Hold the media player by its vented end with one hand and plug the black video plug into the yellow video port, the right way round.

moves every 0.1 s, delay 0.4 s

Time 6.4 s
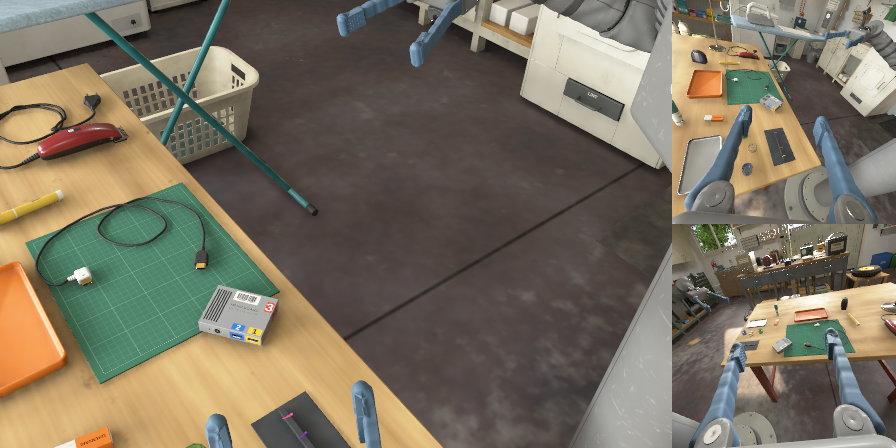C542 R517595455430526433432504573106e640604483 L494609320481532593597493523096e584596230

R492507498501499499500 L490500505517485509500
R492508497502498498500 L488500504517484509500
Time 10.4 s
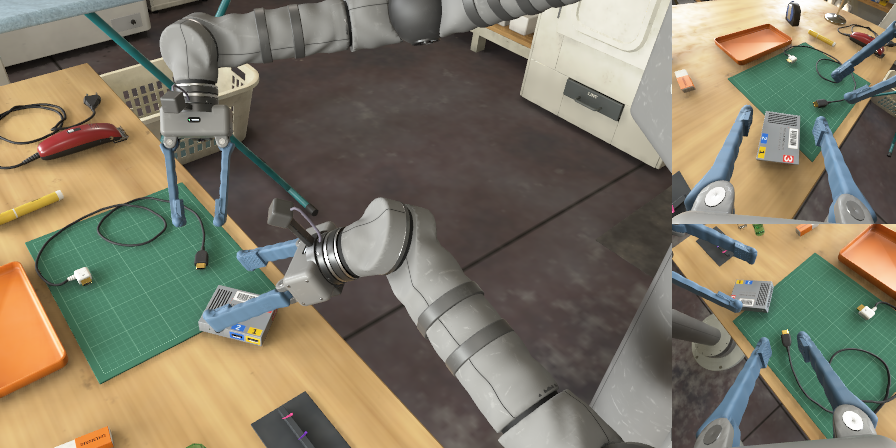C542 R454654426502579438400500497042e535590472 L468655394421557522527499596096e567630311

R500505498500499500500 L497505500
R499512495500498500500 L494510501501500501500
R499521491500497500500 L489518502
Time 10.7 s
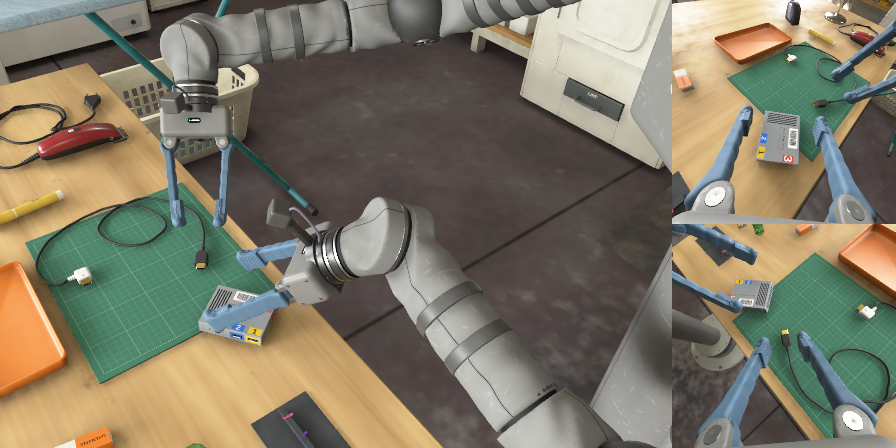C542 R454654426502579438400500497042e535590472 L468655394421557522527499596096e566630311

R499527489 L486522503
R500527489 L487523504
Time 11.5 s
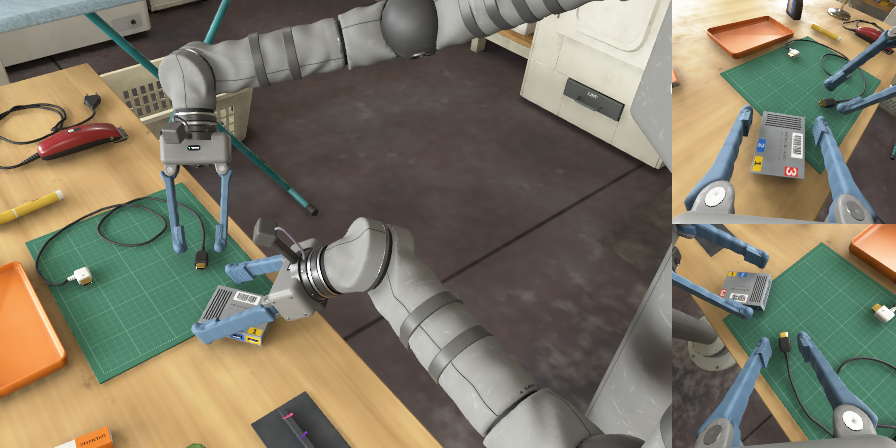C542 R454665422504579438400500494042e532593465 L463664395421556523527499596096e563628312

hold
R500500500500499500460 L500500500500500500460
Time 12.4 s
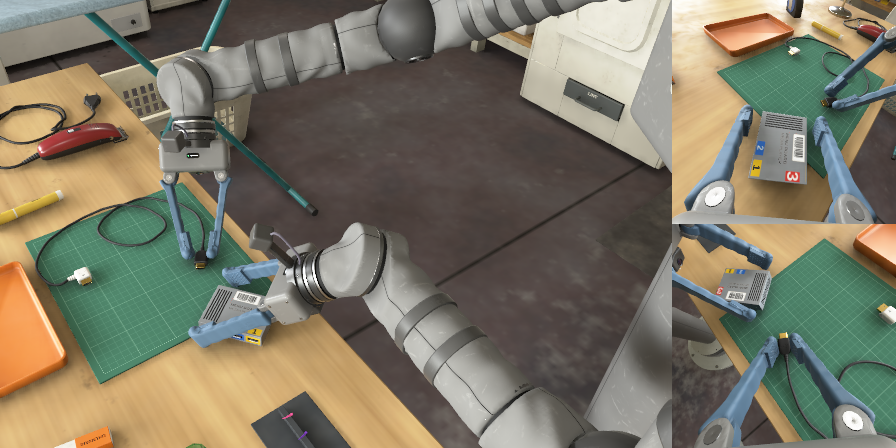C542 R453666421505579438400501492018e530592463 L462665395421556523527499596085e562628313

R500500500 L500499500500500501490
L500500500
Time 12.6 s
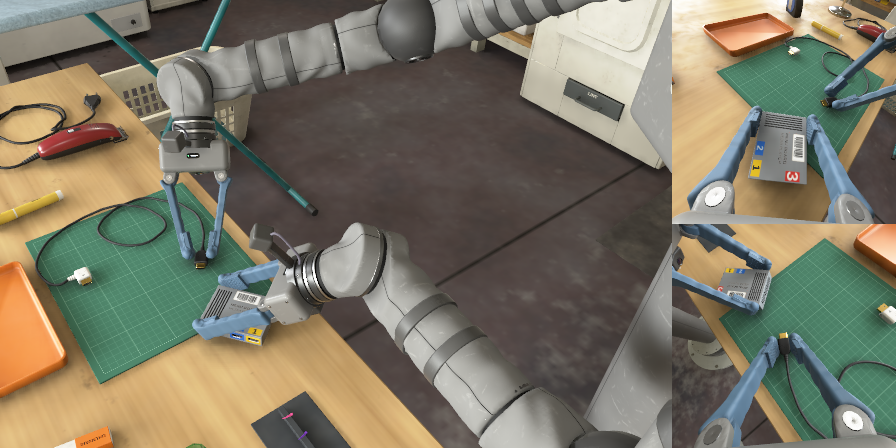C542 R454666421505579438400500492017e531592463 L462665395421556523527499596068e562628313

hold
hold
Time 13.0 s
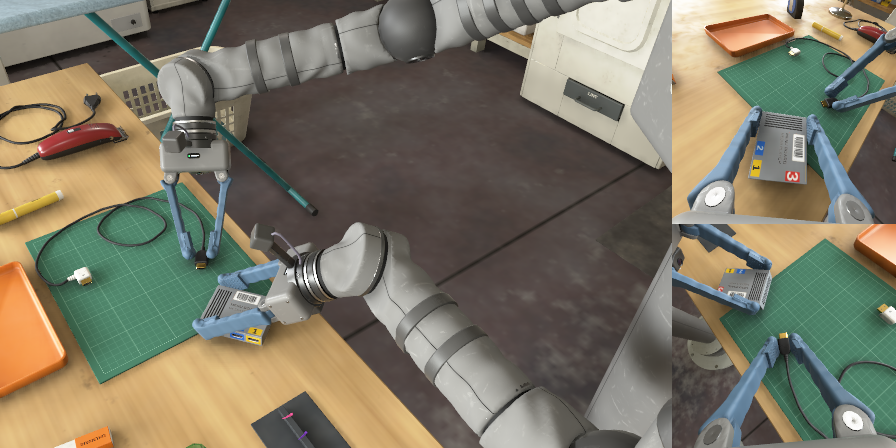C542 R454666421505579438400500492017e531592463 L462665395420556523527499596068e563628313

R503490498 L498490498
R507481497499501499500 L495480496501500499500
R514474494496505498500e521508524 L492473493505498495500
R518472492492509496500e529514527 L490473491509497490500
R520476489488513495500 L490478490513496486500
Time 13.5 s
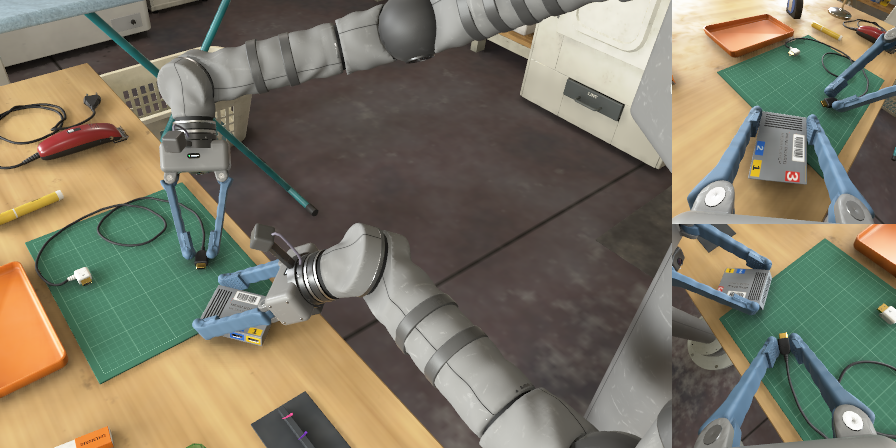C542 R454666421505579438400500492017e531592464 L462665395420556523527499596068e563628312

R519479489486516494500 L492482491515496484500
R518482489485516494500 L494486492517496482500
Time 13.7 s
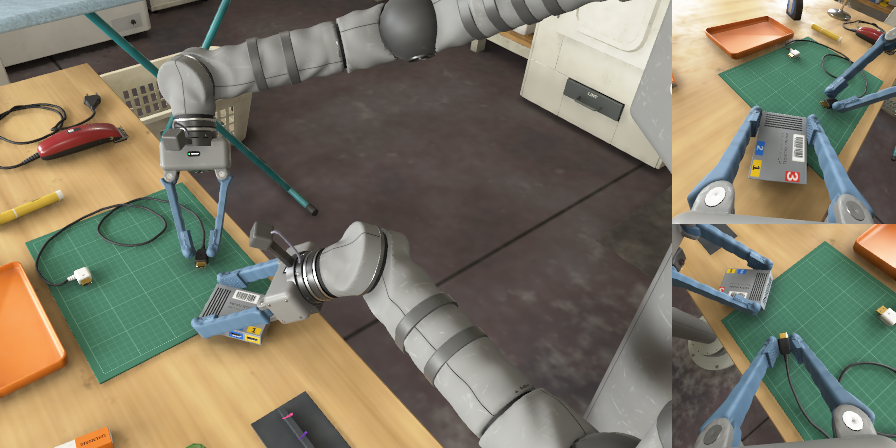C542 R455663420505579438400500493017e534593467 L461661395420556523527498596068e562628312

R518484489485516494500 L496488493517496482500
R518484488485516494500 L496489493517496482500
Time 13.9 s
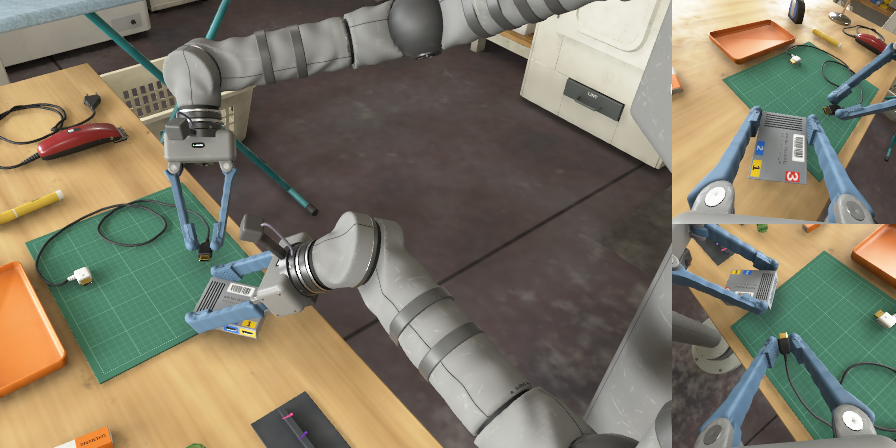C542 R458658419503576435400502498017e539596472 L460657393423559525525492597068e560627311

R519485487485516494500 L497489493517496482500
R519485486485516495500 L499489494517495482500e495497502
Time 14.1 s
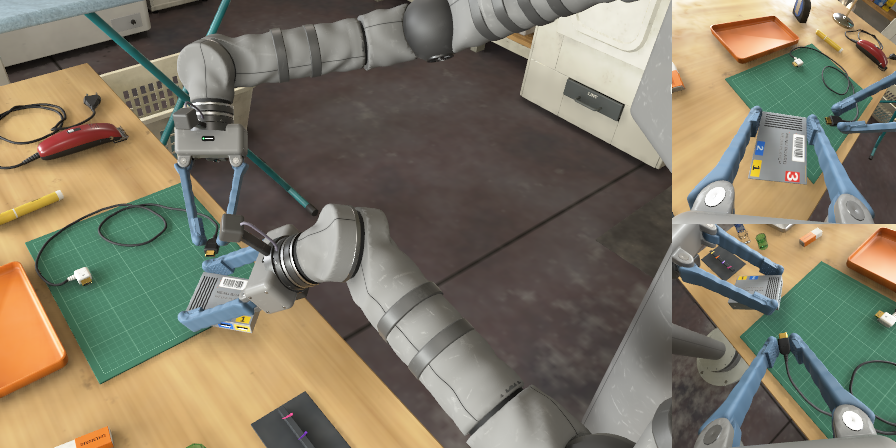C542 R461655417499571430400505507017e545599475 L458655392428564528521481596068e559626311

R519486485485516495500 L501489494517495482500e496498503
R520487485485516495500 L503489495517495483500
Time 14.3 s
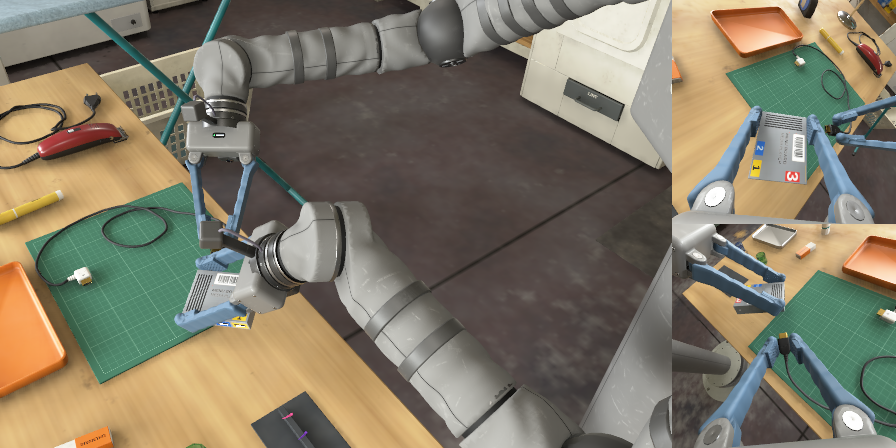C542 R463653415495565424402509515017e550603477 L458653391434568533517470594068e558626311

R520487484485515495500 L503490495517495483500
R520488483485515496500 L505490496517495483500
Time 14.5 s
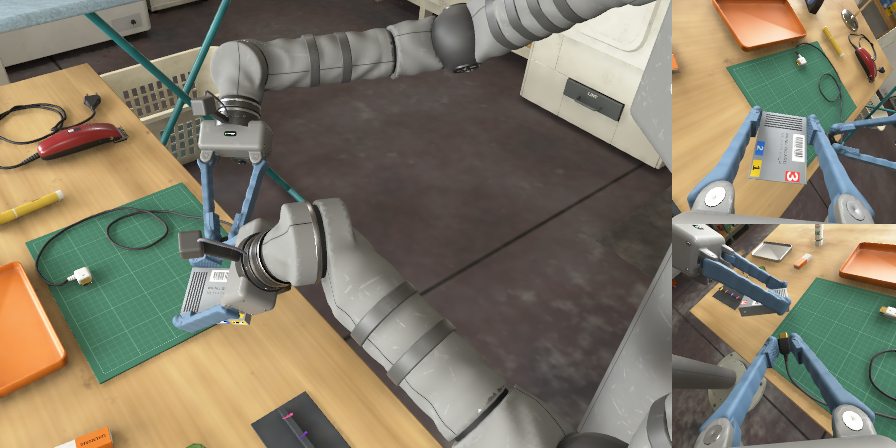C542 R466650413490560420404514523017e557606479 L457651389440570538511460591068e556625310

R520488483485515496500 L506489497517496483500
R520489482485515497500 L507489497517496482500
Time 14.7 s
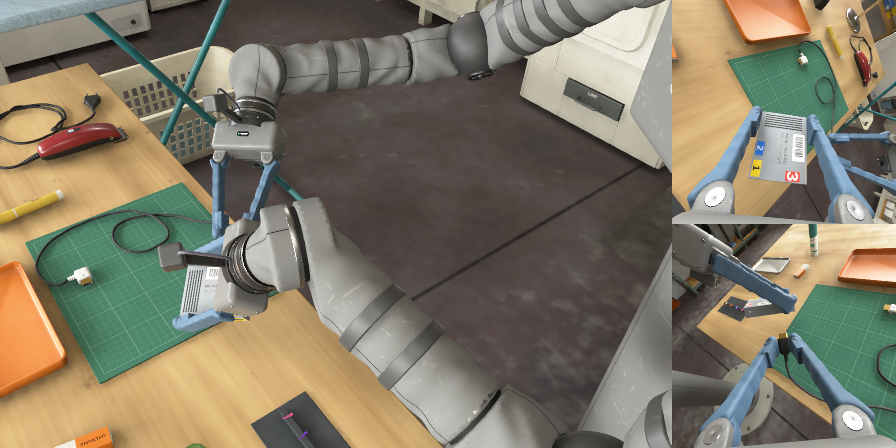C542 R469648411484553417406518530017e564610479 L457650388446572543504451587068e556625311

R520489482485515497500e546526482 L508489498518496482500
R519490481485514497500e546525477 L509489498518495482500
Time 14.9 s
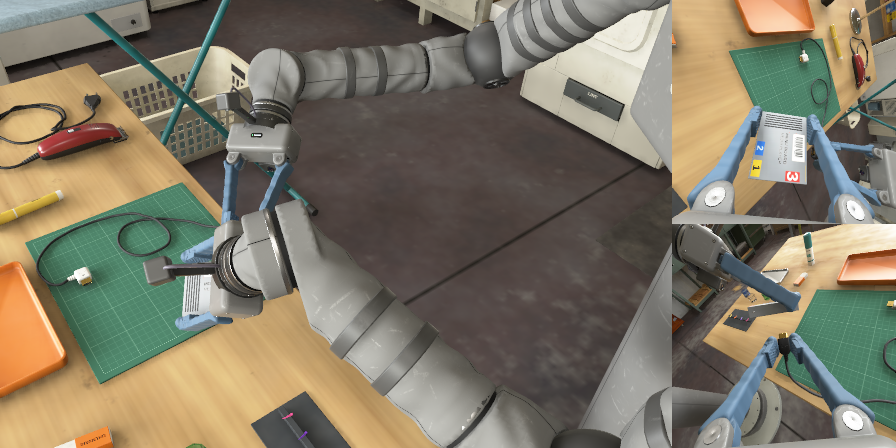C542 R472646408478547415410524536017e570614479 L458648388451573549497443582068e555625311

R518491480485514497500 L510490499518495483500
R517492480486514497500 L510490499517495483500
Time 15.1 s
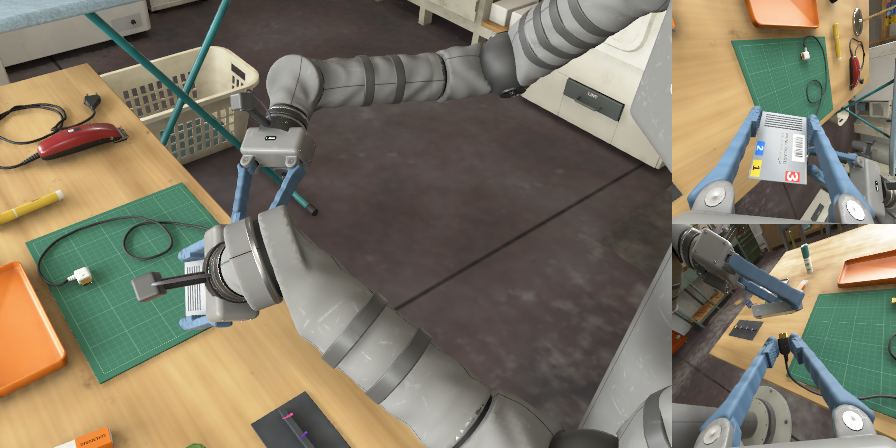C542 R476644405472541413414529541017e578618477 L459646387457572554489436576068e555624311

R517493480486514497500 L510490499517495483500e503502501
R516493480486514498500 L509490499517495483500
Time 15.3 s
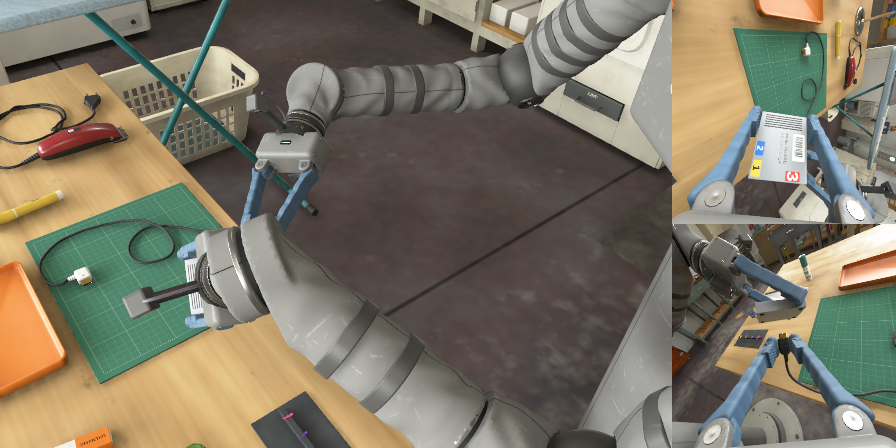C542 R479643402465535413418533546017e585622474 L460645387463571560481431569068e555624310

R516493480485514498500 L509491499517495483500
R514493480485514499500 L508491499518495483500
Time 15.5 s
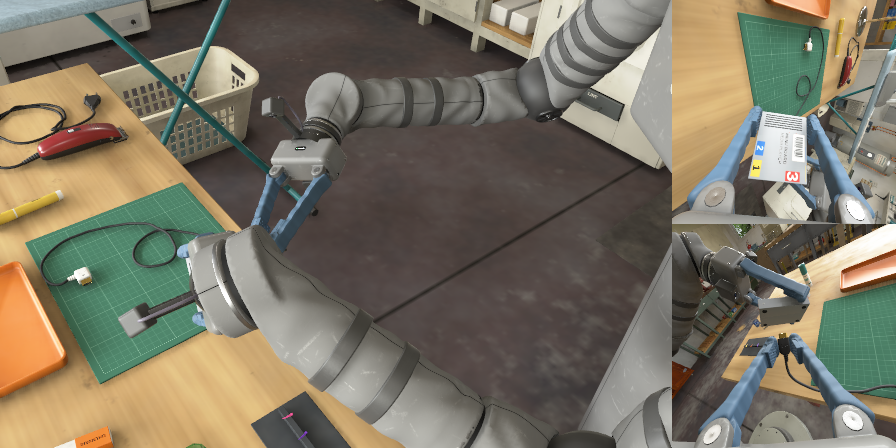C542 R481641399459528413422539549017e592625470 L462643387468568566472426562068e555625310

R513494480486514499500 L508492499518495483500
R512495480486514499500 L507492499518495483500
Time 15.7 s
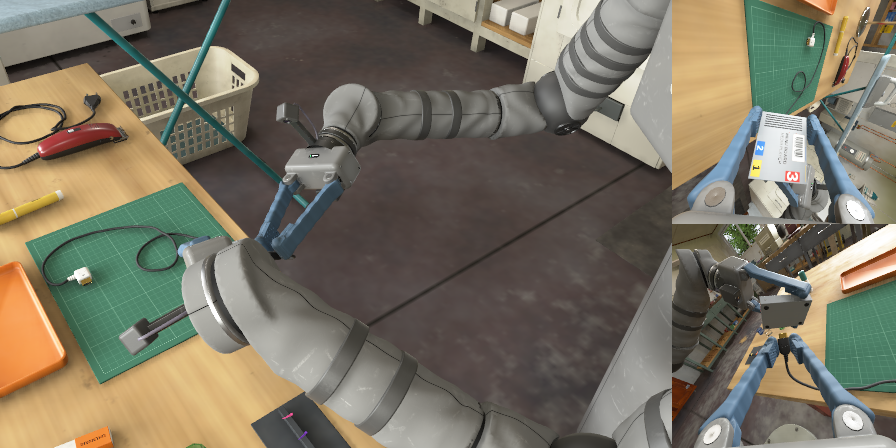C542 R484640396453523415426544552017e599628465 L463642386472564571463424554068e556625310

R511495480486514499500 L506492499517495483500
R510495481486513499500 L505493499517495483500
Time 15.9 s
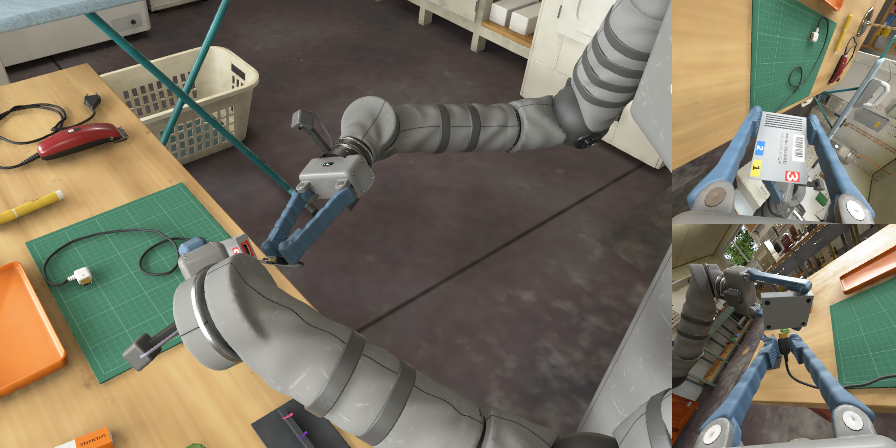C542 R487639393447516417431548554017e605631459 L465640386475560577455423545068e556625310

R508496482486513499500 L504494499517495483500
R506496482486513500500 L503495499517495484500e505503504
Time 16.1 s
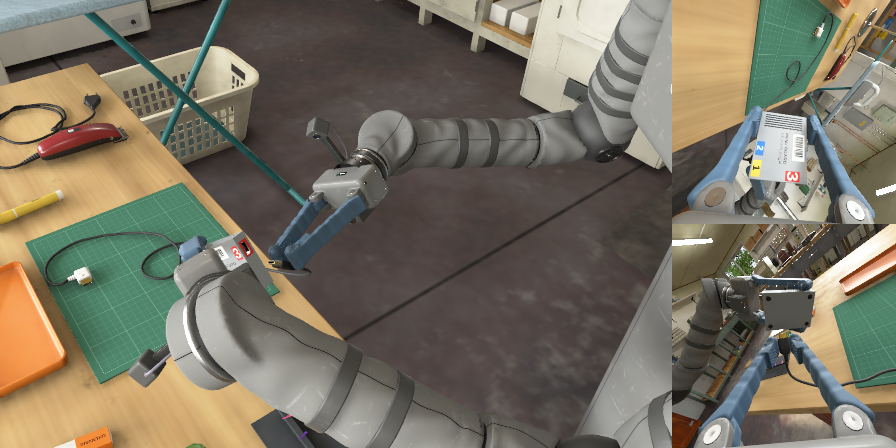C542 R489638390441510420435553555017e611633452 L466639386479554582447424536068e557626310

R504495481486513500500 L502495498515496486500e505502505
R501493480489511500500 L501496499511497490500
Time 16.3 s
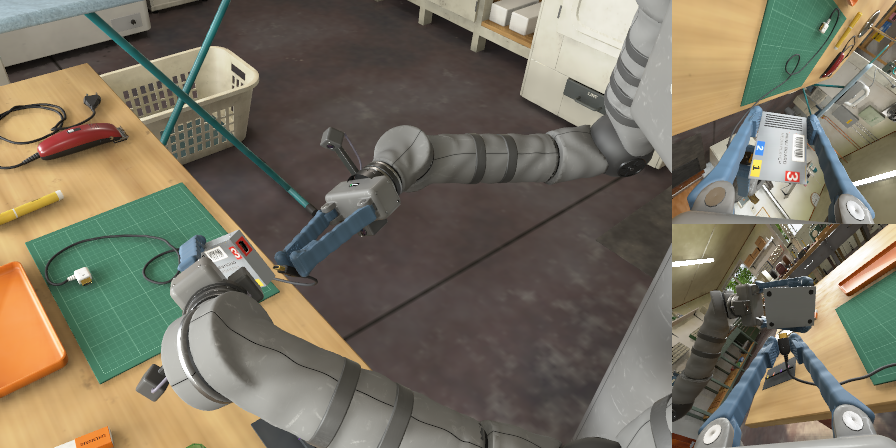C542 R490637386435505424440558555017e617634444 L467638386481548586439426528068e558626309

R497491481492507500500 L500497499506498494500
R495491486496504500500
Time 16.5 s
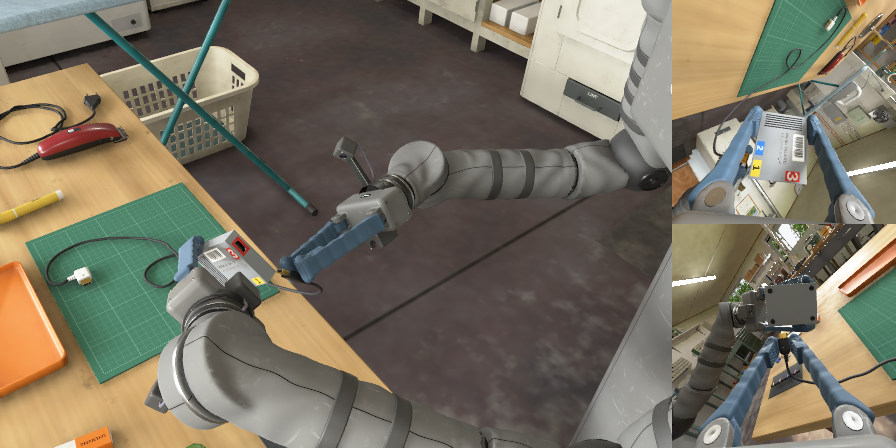C542 R492637384430499429444562555017e622634436 L467637386483541589431430519068e559627309

R494493492
hold
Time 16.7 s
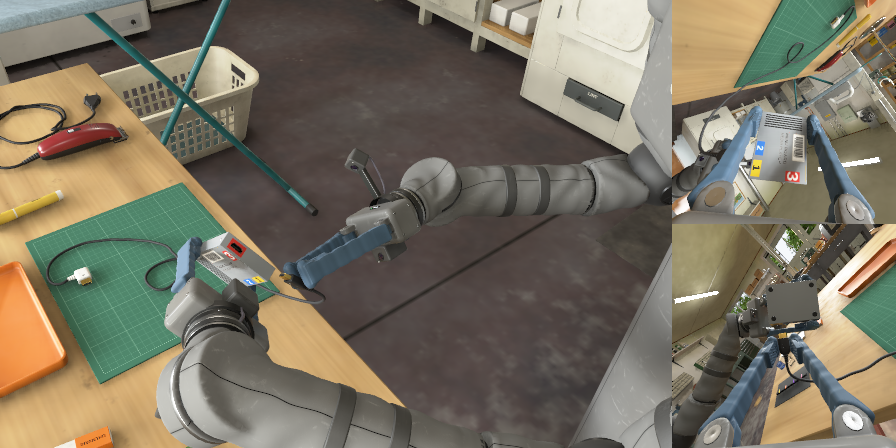C542 R492636381425494434448566554017e625634428 L468636386484535592425434512068e560627310

hold
hold
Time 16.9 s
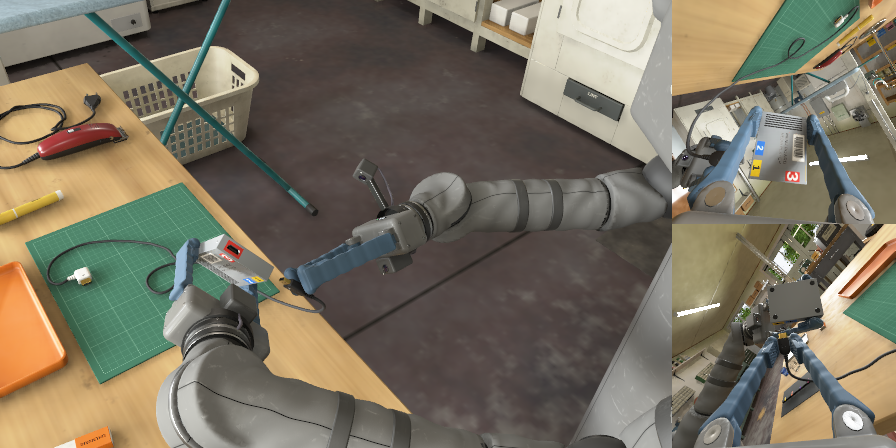C542 R492634378422491438450569553017e625634423 L468636386484532593423437509068e560627311

R500499500
hold
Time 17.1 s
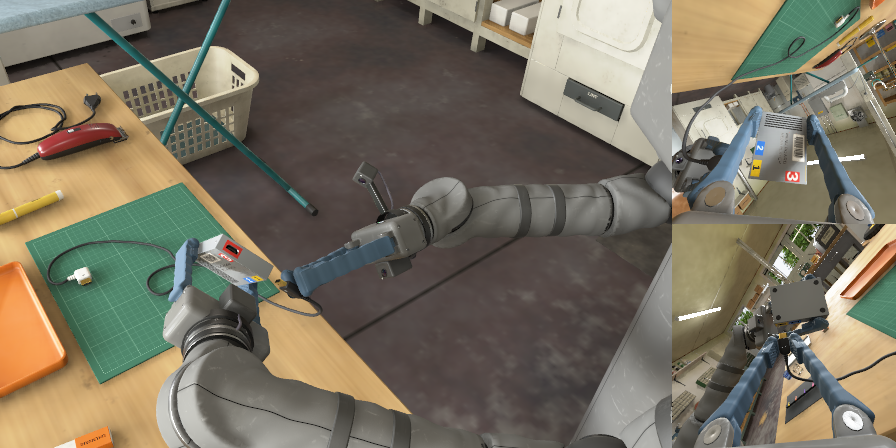C542 R491633376422491439451569553017e625634423 L468635386484532593423437508068e560627311

hold
hold
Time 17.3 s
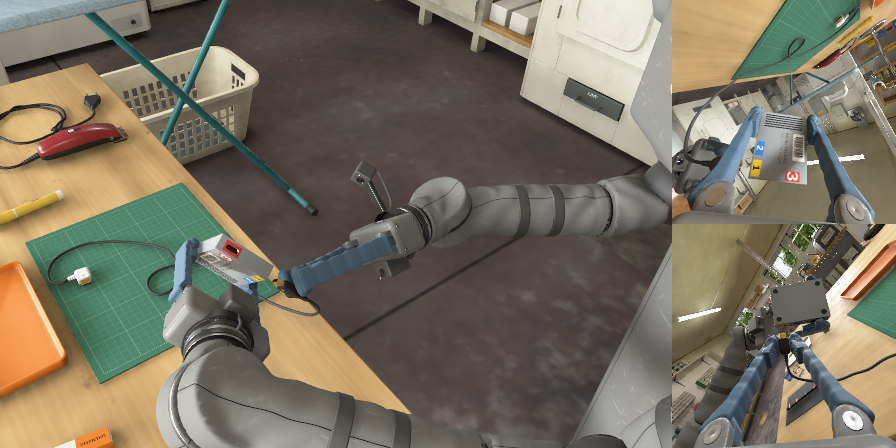C542 R490633376422491439451569553017e625634423 L468635386484532593423437508068e560627311

hold
hold
R496498501500501500500
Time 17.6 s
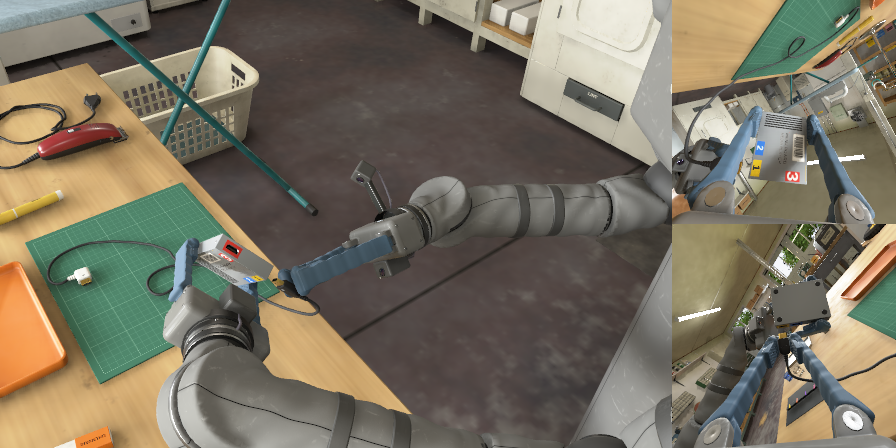C542 R490633376422491439450569553017e625634423 L468635386484532593423437508068e560627311

R493496501e495501495
R492495501
R494497501500501500500
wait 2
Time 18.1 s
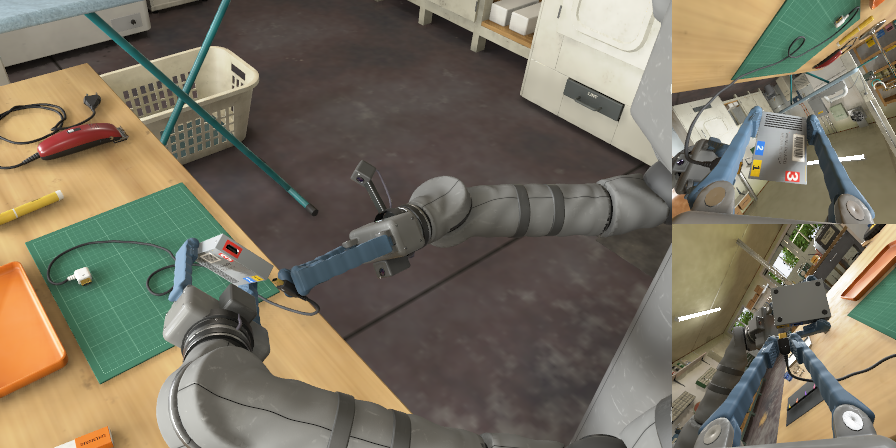C542 R490633376421491439451569553017e624634423 L468635386484532593423437508068e560627311

hold
hold
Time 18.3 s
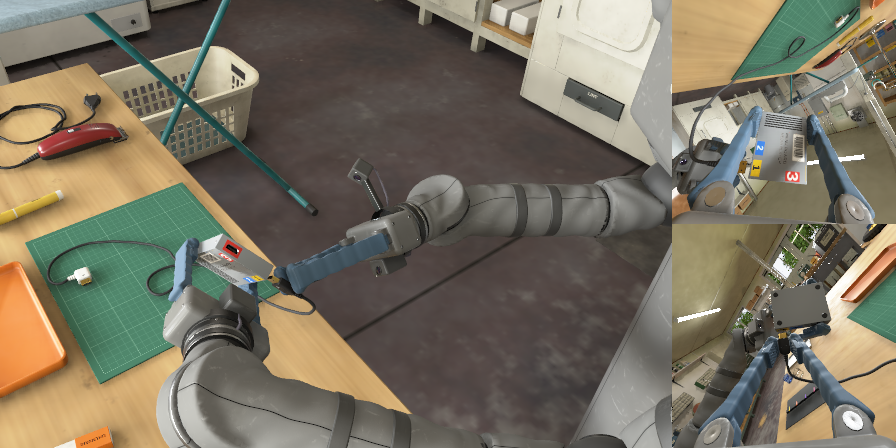C542 R489632377421491439451569553017e623634422 L468635386484532593423437508068e560627311

hold
hold
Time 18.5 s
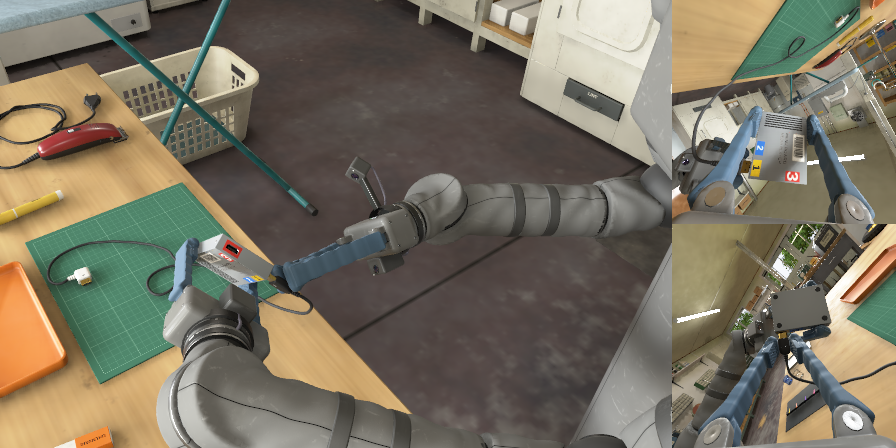C542 R488632377421491440451569554017e623634422 L468635386484532593423437508068e560627311

hold
R501499500
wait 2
R500499500
R499498500
R497497500
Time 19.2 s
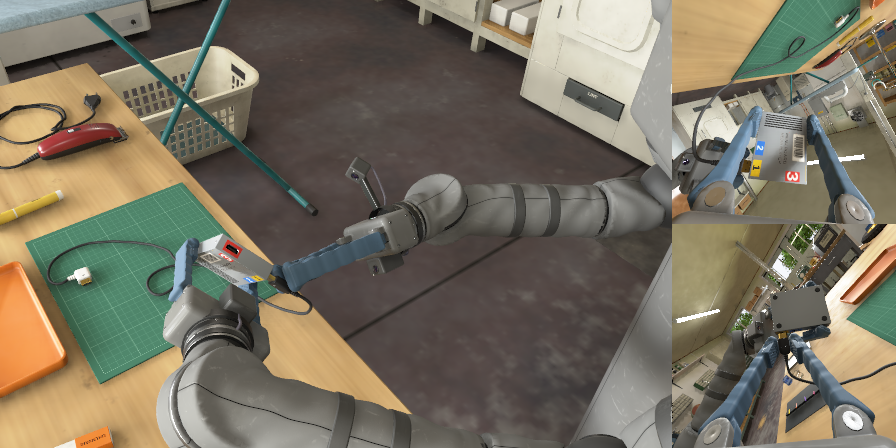C542 R488631377421491440451569554017e623634422 L468635386484532593423437508068e560627311

R496496500501501499500
R495495500501502498500
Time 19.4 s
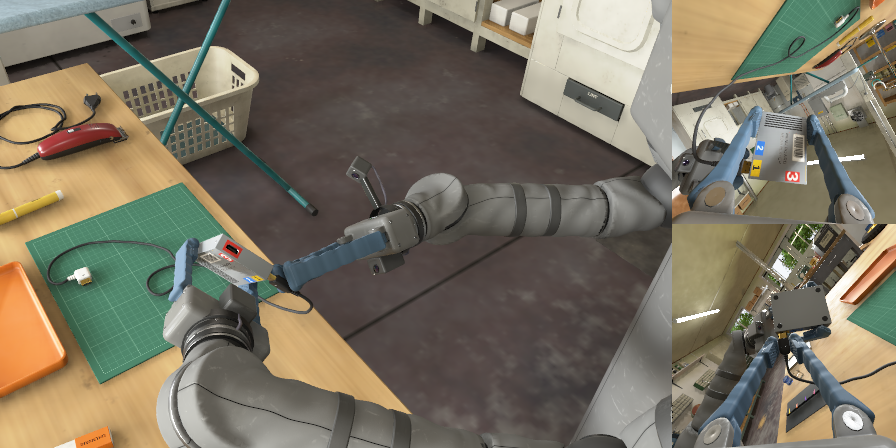C542 R488631377421491440451569554017e623634422 L468635386484532593423437508068e560627311

R495494500499501498500 L502501499500500500500
R495494500497500499500 L503502500
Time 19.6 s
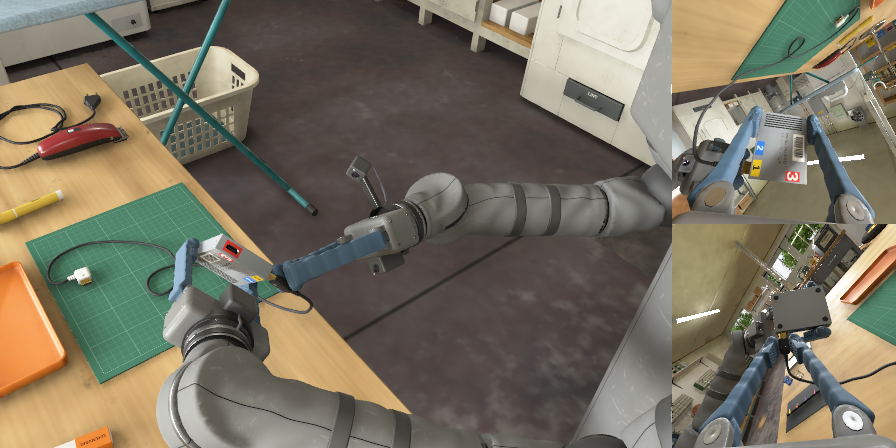C542 R488631377421491440451569554017e623634422 L468635386484532593423437508068e560627311

R496495501496499500500 L503503500
R496496501
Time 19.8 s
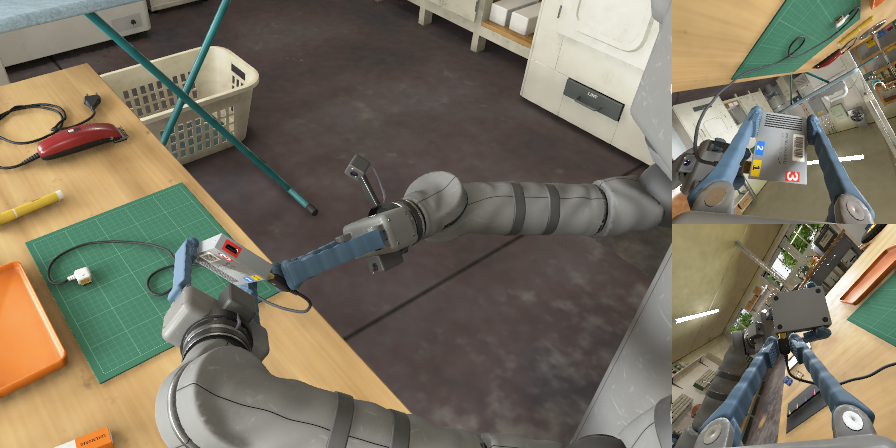C542 R487631377420492440452569555017e623634422 L468635385484532593423437508068e559627310

hold
hold
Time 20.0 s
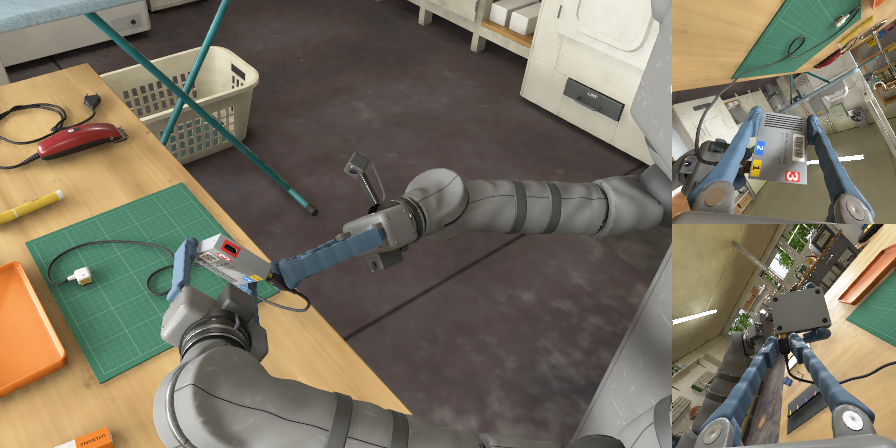C542 R487630377420493440453570554017e622634422 L468635385484532593422438508068e559627310

hold
R495496499501502499500 L504504500
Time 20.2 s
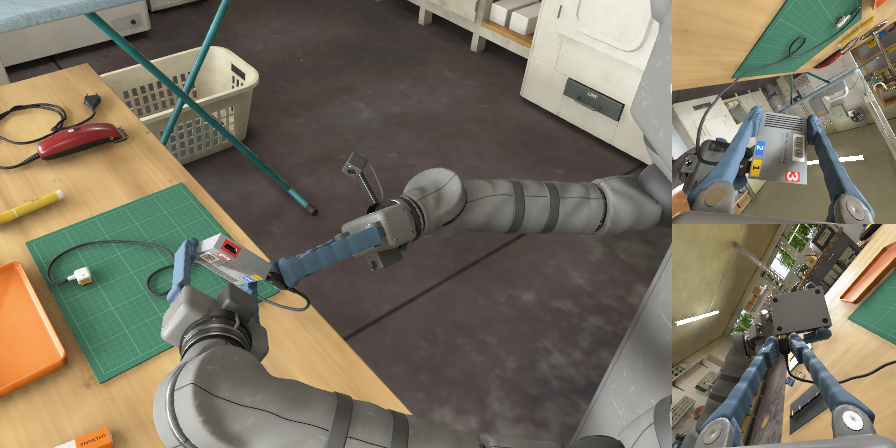C542 R487630377421492440453571552017e622635422 L468635385484533593422438509068e559627310

R495495499502504499500 L506505499
R494493500500503498500 L507507499
R494492501497501499500 L508507500
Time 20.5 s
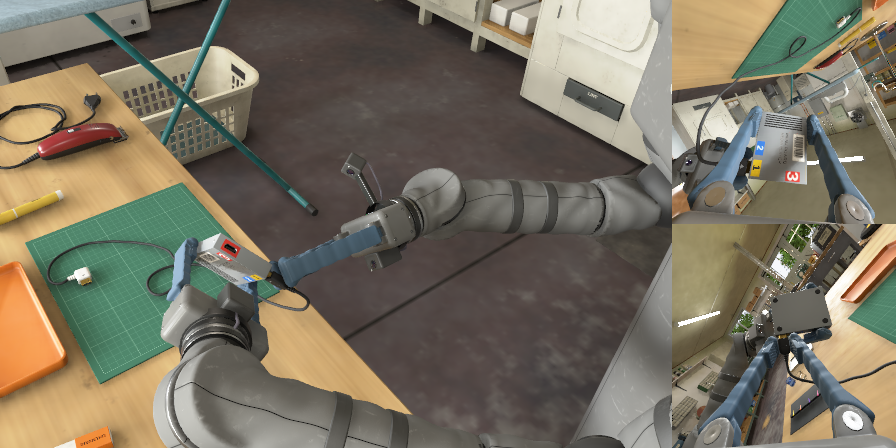C542 R487630377421492439453571552017e622635422 L468635385484533593422438509068e559627310

R493492501498502499500 L508508500
R493493500500503500500
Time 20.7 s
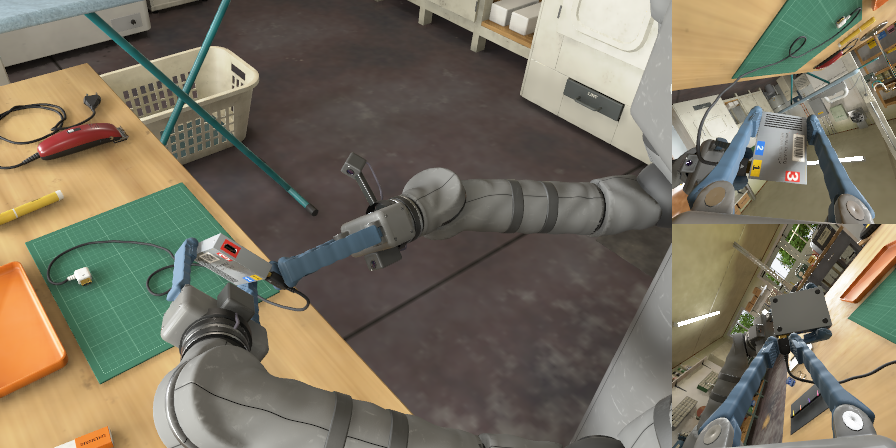C542 R487630376420493440454571553017e622634422 L468635385485532593422438509068e559627310

R493493500500503500500 L507507500
R493493501498501501500 L507507500
